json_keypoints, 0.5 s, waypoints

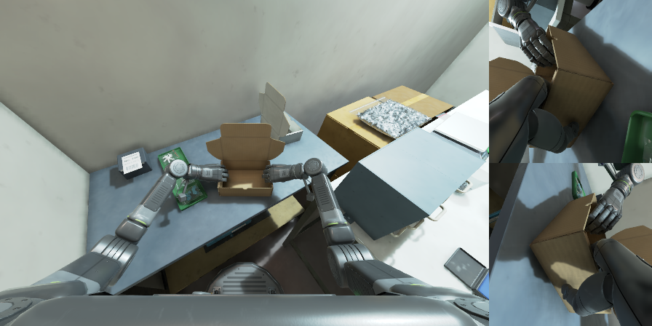R 506 -117 27, 48 23 -85, -18 97 17, 4, tips 15 41 121, 21 60 125, 4 60 124, -12 59 122, -28 61 109. L 508 115 26, 49 -22 -85, 13 98 -18, 4, tips 14 -40 121, 20 -59 124, 4 -59 124, -13 -60 121, -28 -62 109. Base. Head 0 50. Camera 72 5 664, 64 0 -77, 0 -100 0
{"right": {"points": [448.7, -145.0, 128.7, 508.5, -128.6, 25.2, 504.2, -105.5, 29.2], "thumb": [15.1, 40.8, 121.1], "index": [21.0, 59.6, 124.5], "middle": [4.2, 59.5, 124.1], "ring": [-12.3, 58.6, 121.6], "little": [-28.5, 60.5, 109.1]}, "left": {"points": [450.0, 141.0, 127.9, 509.8, 126.5, 24.2, 506.7, 103.3, 28.4], "thumb": [13.7, -40.1, 121.4], "index": [19.8, -58.8, 123.6], "middle": [3.8, -59.0, 124.1], "ring": [-12.7, -60.3, 120.5], "little": [-27.8, -61.9, 109.3]}, "base": [0.0, 0.0, 0.000], "head": [0.000, 0.872]}

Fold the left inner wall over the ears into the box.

{"right": {"points": [446.1, -146.0, 124.7, 504.9, -125.9, 21.5, 501.2, -106.6, 25.1], "thumb": [17.3, 61.5, 111.9], "index": [19.7, 46.7, 119.2], "middle": [4.4, 56.4, 122.8], "ring": [-12.2, 55.3, 119.9], "little": [-28.3, 59.9, 108.9]}, "left": {"points": [447.8, 137.3, 125.7, 507.1, 120.8, 22.2, 504.4, 100.9, 25.8], "thumb": [17.3, -64.1, 110.3], "index": [19.8, -46.9, 118.7], "middle": [4.2, -53.0, 121.9], "ring": [-12.6, -59.6, 120.2], "little": [-27.3, -60.4, 108.6]}, "base": [-1.3, -1.1, 0.002]}
